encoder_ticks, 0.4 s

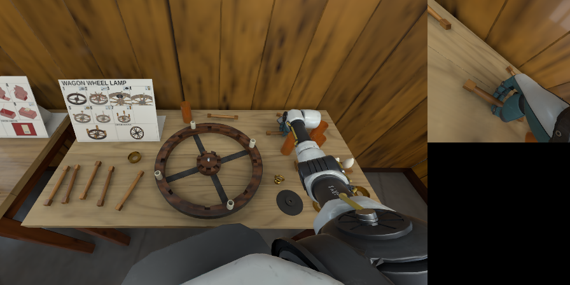R joints 31 35 45 33 -46 -5, 522 -585 815, 0 0 -100, 94 -34 0, 14, tips 15 31 124, 24 60 125, 6 61 125, -10 41 65, -21 39 59. Torso joints 407. Base. Camera 67 -31 1503, 58 -21 -78, -34 -94 0
2406,2444,2565,2419,1526,1989,14,15,31,124,24,60,125,6,61,125,-10,41,65,-21,39,59,407,0,0,2048

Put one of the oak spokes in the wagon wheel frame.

2355,2501,2744,2482,1406,1987,0,16,41,121,23,55,124,6,57,123,-10,41,61,-20,39,55,407,0,0,2048
